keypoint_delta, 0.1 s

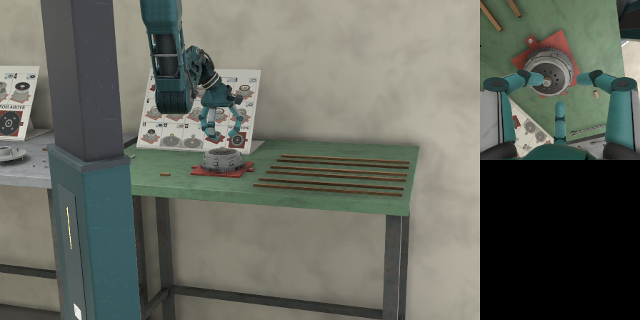R -76 439 1896, 0 100 0, -96 0 -27, 59, tips 0 -38 144, 33 19 144, -33 19 144. Base. Camera 1404, -1 26 96, 100 3 0

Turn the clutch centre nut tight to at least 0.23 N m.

R494478478500501513500501487t500498501i500500500m500500500 B500500500
